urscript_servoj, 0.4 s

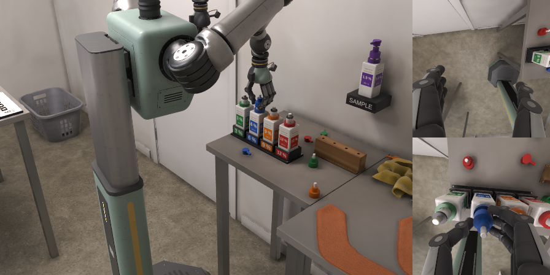R joints 120 -4 -127 98 -48 25 -99, 479 49 1022, 0 0 -100, 34 -94 0, 30, tips 0 -22 144, 23 21 145, 0 26 147, -23 21 145. L joints -16 128 15 114 -68 31 -140, 442 428 1157, 0 0 -100, 0 -100 0, 126, tips 0 76 145, 23 -74 147, 0 -74 147, -23 -74 147. Torso joints 812. Base. Camera -411 -1212 1720, 41 78 -48, 88 -48 -3
servoj([2.0992, -0.0713, -2.2120, 1.7038, -0.8324, 0.4367, -1.7215]) # right
rq_move(194) # right
set_thumb([0.000, -0.022, 0.144]) # right
set_index([0.023, 0.021, 0.145]) # right
set_middle([0.000, 0.026, 0.147]) # right
set_ring([-0.023, 0.021, 0.145]) # right
servoj([-0.2841, 2.2425, 0.2533, 1.9836, -1.1928, 0.5388, -2.4380]) # left
rq_move(0) # left
set_thumb([0.000, 0.076, 0.145]) # left
set_index([0.023, -0.074, 0.147]) # left
set_middle([0.000, -0.074, 0.147]) # left
set_ring([-0.023, -0.074, 0.147]) # left
set_torso([0.812])
set_base([0.000, 0.000, 0.0000])

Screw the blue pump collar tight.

servoj([1.9930, -0.0154, -2.0785, 1.6695, -1.0207, 0.3703, -0.9673]) # right
rq_move(225) # right
set_thumb([0.000, -0.007, 0.139]) # right
set_index([0.023, 0.015, 0.144]) # right
set_middle([0.000, 0.009, 0.143]) # right
set_ring([-0.023, 0.015, 0.144]) # right
servoj([-0.2833, 2.2418, 0.2528, 1.9842, -1.1931, 0.5385, -2.4382]) # left
set_base([0.000, 0.000, -0.0001])
